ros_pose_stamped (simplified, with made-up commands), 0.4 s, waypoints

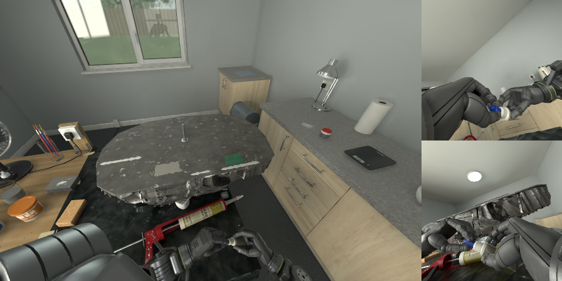R 356 76 987, -31 91 -28, 75 42 51, 18, tips 13 24 104, 19 54 105, 5 54 105, -9 36 47, -18 35 43. L 325 108 1010, 63 -56 -54, -58 13 -80, 6, tips 13 -27 104, 20 -44 105, 5 -47 105, -8 -34 55, -18 -33 50. Camera 126 44 1601, 68 40 -62, 51 -86 0
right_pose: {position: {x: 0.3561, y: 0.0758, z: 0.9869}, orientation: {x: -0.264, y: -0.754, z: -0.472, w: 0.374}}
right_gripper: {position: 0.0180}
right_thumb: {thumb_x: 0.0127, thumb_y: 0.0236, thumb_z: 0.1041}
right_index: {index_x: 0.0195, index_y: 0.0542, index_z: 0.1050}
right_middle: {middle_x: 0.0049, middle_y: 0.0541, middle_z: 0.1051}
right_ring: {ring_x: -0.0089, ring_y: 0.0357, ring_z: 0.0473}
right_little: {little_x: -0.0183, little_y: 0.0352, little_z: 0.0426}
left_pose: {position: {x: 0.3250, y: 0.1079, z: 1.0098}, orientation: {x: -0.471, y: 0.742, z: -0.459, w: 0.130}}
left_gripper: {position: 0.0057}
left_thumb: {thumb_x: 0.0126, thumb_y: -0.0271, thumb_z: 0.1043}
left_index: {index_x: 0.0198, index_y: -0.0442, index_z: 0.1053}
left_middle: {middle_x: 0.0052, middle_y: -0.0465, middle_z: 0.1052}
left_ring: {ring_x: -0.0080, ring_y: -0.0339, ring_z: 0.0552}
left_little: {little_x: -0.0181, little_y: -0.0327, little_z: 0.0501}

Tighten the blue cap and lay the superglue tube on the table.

right_pose: {position: {x: 0.3553, y: 0.0759, z: 0.9871}, orientation: {x: -0.265, y: -0.754, z: -0.467, w: 0.378}}
right_gripper: {position: 0.0036}
right_thumb: {thumb_x: 0.0139, thumb_y: 0.0383, thumb_z: 0.0994}
right_index: {index_x: 0.0185, index_y: 0.0473, index_z: 0.1030}
right_middle: {middle_x: 0.0047, middle_y: 0.0471, middle_z: 0.1023}
right_ring: {ring_x: -0.0091, ring_y: 0.0359, ring_z: 0.0473}
right_little: {little_x: -0.0178, little_y: 0.0343, little_z: 0.0436}
left_pose: {position: {x: 0.3248, y: 0.1077, z: 1.0095}, orientation: {x: -0.469, y: 0.743, z: -0.459, w: 0.132}}
left_gripper: {position: 0.0000}
left_thumb: {thumb_x: 0.0137, thumb_y: -0.0381, thumb_z: 0.1009}
left_index: {index_x: 0.0189, index_y: -0.0404, index_z: 0.1037}
left_middle: {middle_x: 0.0049, middle_y: -0.0419, middle_z: 0.1032}
left_ring: {ring_x: -0.0080, ring_y: -0.0339, ring_z: 0.0519}
left_little: {little_x: -0.0165, little_y: -0.0327, little_z: 0.0469}
